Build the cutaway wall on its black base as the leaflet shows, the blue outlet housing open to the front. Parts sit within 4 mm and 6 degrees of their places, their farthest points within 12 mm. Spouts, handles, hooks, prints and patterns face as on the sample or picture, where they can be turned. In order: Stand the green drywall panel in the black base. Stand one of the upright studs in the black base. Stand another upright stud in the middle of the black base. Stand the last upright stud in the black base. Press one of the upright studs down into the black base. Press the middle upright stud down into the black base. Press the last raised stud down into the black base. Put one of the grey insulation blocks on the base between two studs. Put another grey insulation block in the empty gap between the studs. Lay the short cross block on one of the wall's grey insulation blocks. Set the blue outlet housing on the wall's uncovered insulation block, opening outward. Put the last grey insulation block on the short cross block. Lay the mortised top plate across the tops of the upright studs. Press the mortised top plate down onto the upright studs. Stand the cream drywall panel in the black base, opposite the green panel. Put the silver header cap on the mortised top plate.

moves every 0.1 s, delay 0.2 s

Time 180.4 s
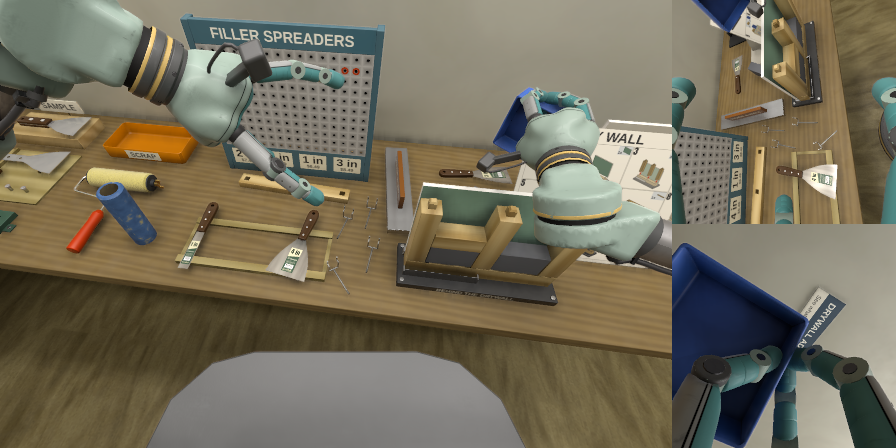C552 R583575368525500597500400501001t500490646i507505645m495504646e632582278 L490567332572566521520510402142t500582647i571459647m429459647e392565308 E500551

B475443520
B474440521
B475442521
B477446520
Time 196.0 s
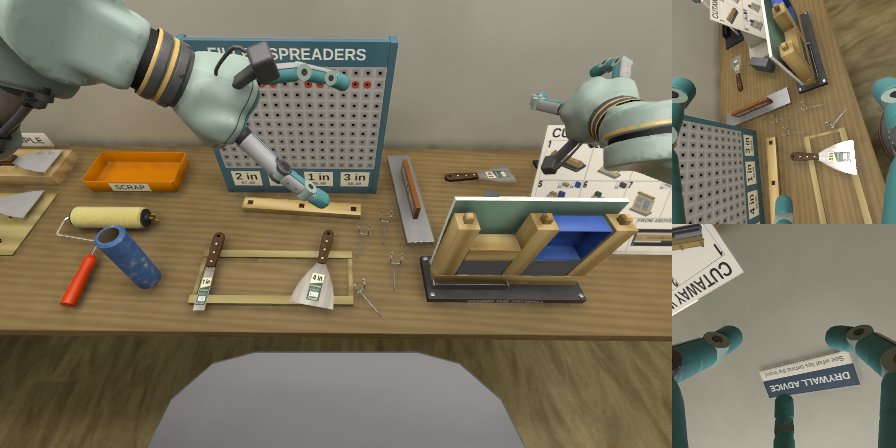C552 R599578376526534590448426543074t500455646i539523646m461523646e638561274 L491567331572566521520510402142t500582647i571459647m429459647e392565308 E500551

hold
hold
hold
hold
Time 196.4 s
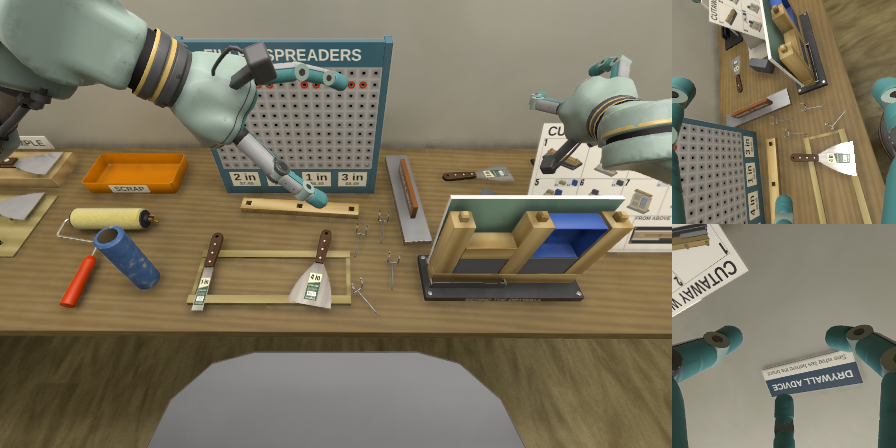C552 R598578376525534591448426542074t500455646i539523646m461523646e634561276 L490567332571567522520511403142t500582647i571459647m429459647e389566310 E500552

hold
hold
hold
hold
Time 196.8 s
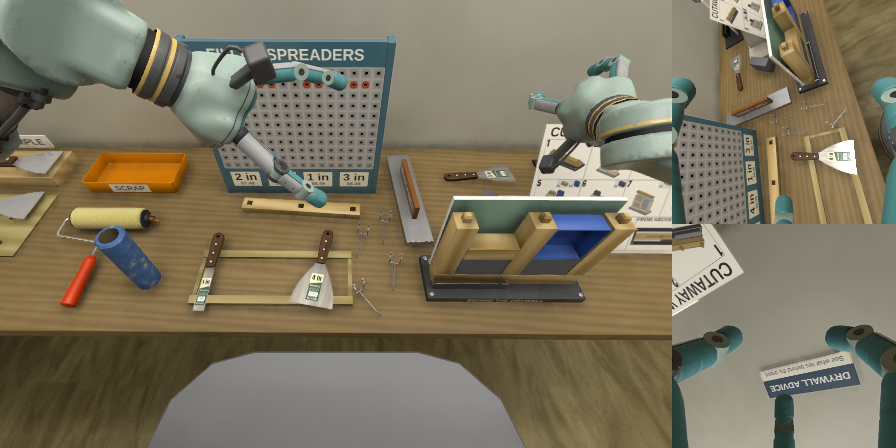C552 R598578376525534590448426543074t500455646i539523646m461523646e636561276 L490567332571567521520510402142t500582647i571459647m429459647e390566309 E500551

hold
hold
hold
R499505502496500501500
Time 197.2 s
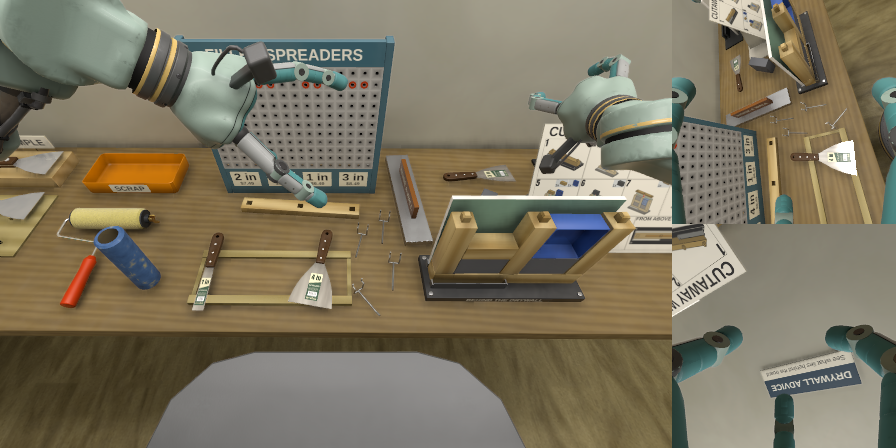C552 R598578377525534591448426542074t500455646i539523646m461523646e635561276 L490567332571567521520510402142t500582647i571459647m429459647e390566309 E500552

R498512505491500503500
R498521510485500504500
R497528513481500505500
R497534517478500504500
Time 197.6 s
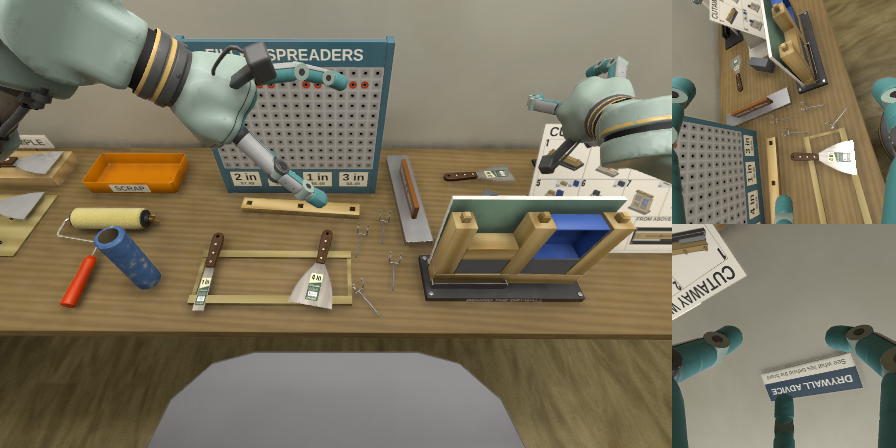C552 R598580377525537589449427545074t500455646i539523646m461523646e635561277 L490567332571567521520510402142t500582647i571459647m429459647e390566309 E500551

R495538519476500504500
R495542521476499502500
R495544523475498501500
R495547524475497499500
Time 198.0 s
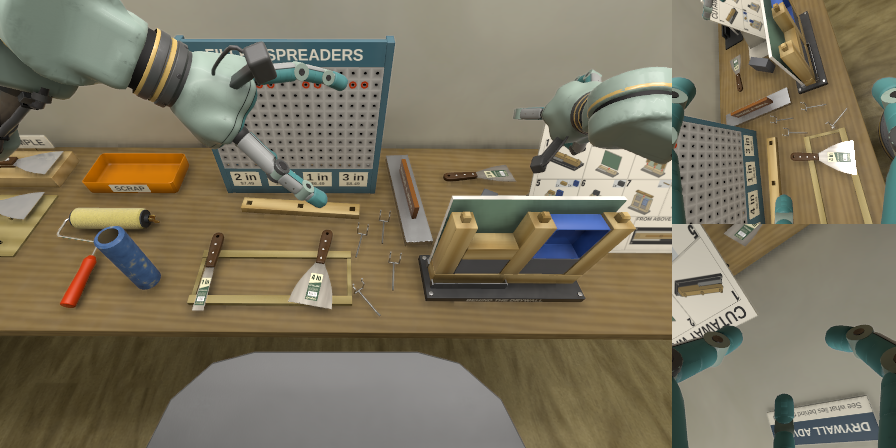C552 R597591382523557579452436560074t500455646i539523646m461523646e631561283 L490567332571567521520510402142t500582647i571459647m429459647e390566309 E500552

R495549525476496498500
R494551525476495498500
R494553524476495497500
R494553520477493496500
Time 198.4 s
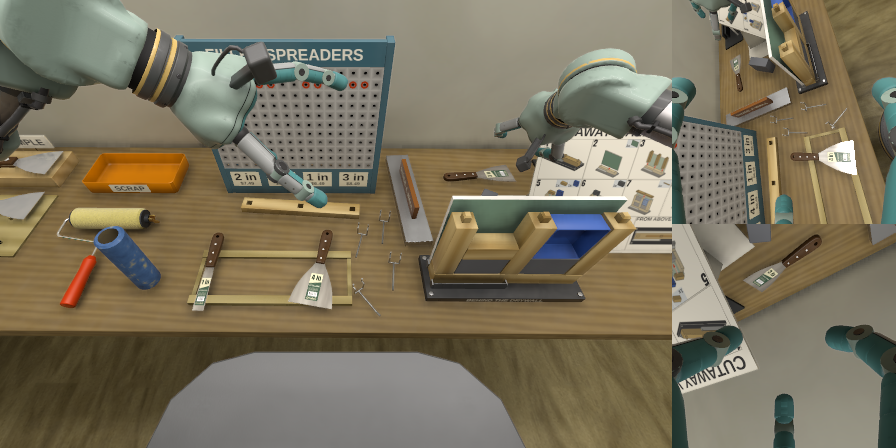C552 R596606389521576562450454573074t500455646i539523646m461523646e623562294 L490567332571567521520510402142t500582647i571459647m429459647e390566309 E500552

R494552515478491495500
R494549507481488493500
R494545500483486492500e465515523
R495541494484484492500
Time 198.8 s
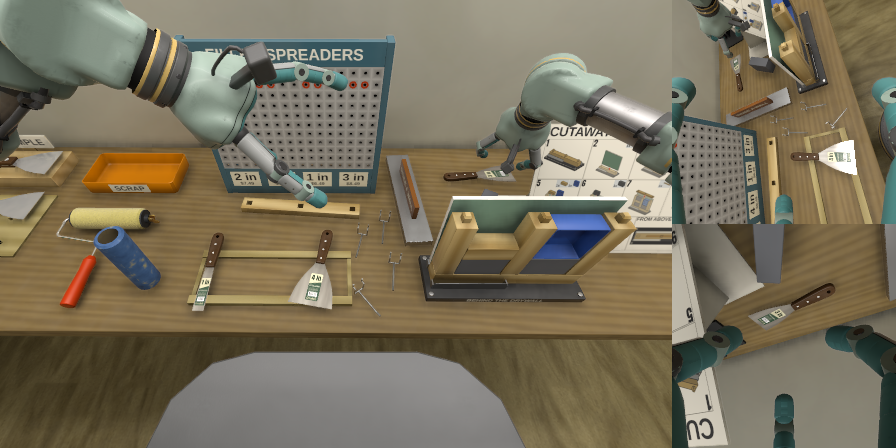C552 R595623396520588542444475579074t500455646i539523646m461523646e611566306 L490567332571567521520510402142t500582647i571459647m429459647e390566309 E500552

R495537490485483493500
R495533488486482494500
R495530487487483495500
R496525487489485496500
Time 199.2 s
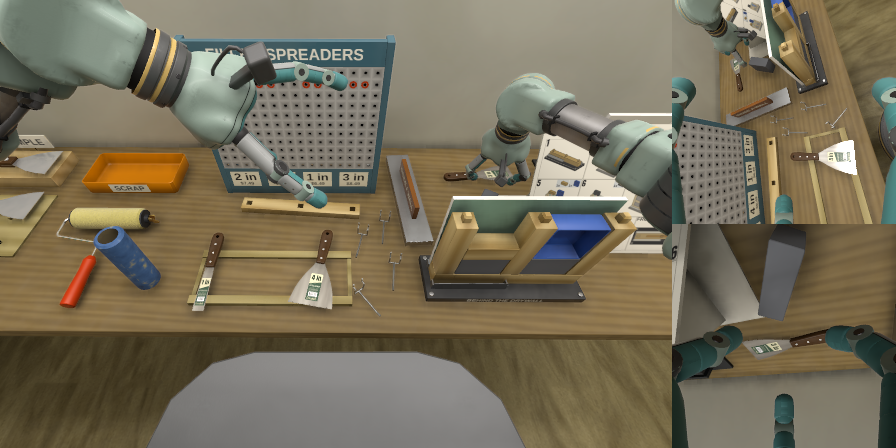C552 R593637395522593529430494572074t500455646i539523646m461523646e602571311 L490567332571567521520510402142t500582647i571459647m429459647e390565309 E500552

R496520489491488497500
R498512492
R498506495497496499500
hold
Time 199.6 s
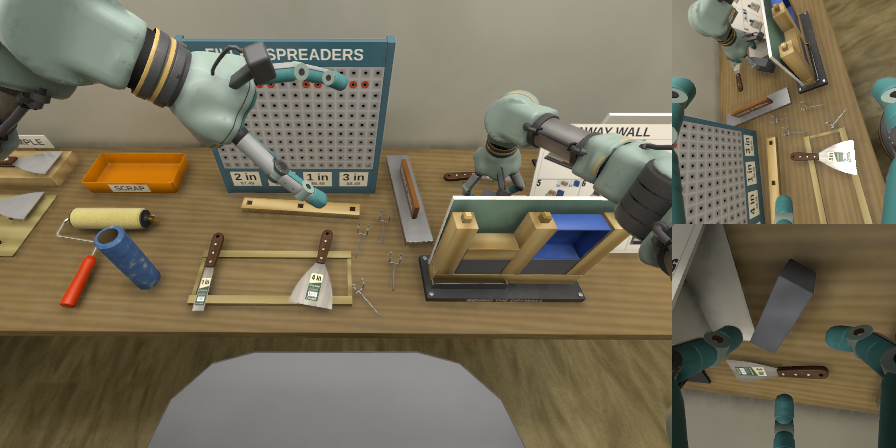C552 R592646392522595520419506559074t500455646i539523646m461523646e599575313 L490567332571567521520510402142t500582647i571459647m429459647e390565309 E500552

hold
hold
hold
hold
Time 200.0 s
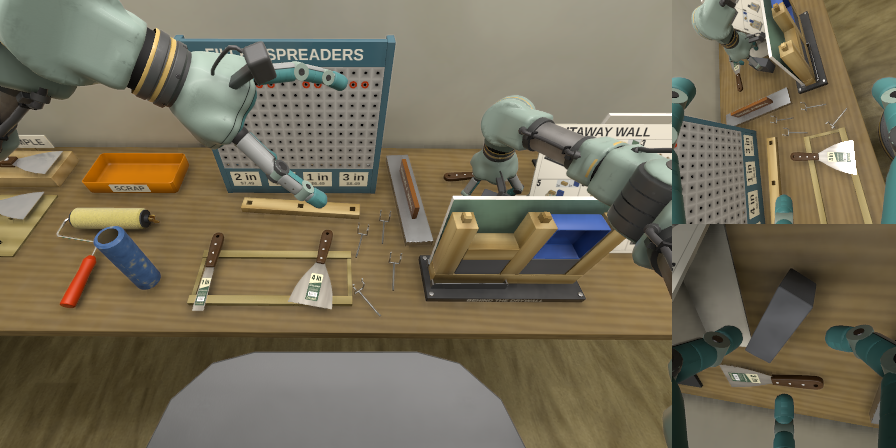C552 R592648391522596519417509556074t500455646i539523646m461523646e598576313 L490567332571567521520510402142t500582647i571459647m429459647e390565309 E500552

R500497498
R501497498
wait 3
R502508500
R504518502t500504500i495497500m505497500
R506527503t500502500i498499500m502499500
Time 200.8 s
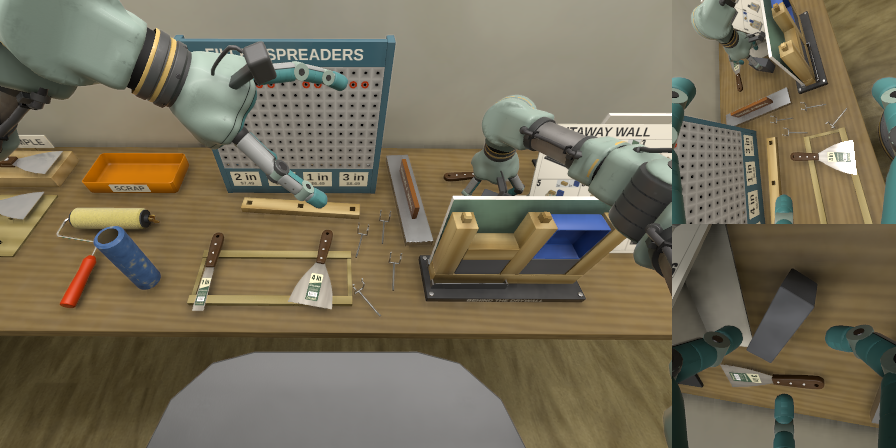C552 R592648391522596519417508556074t500455646i539523646m461523646e598576313 L490567332571567521520510402142t500582647i571459647m429459647e390566309 E500552

R507529504t500503500i496497500m504497500
R506527503t500500501i501500500m499500500
R505523503
R504519502t500499500
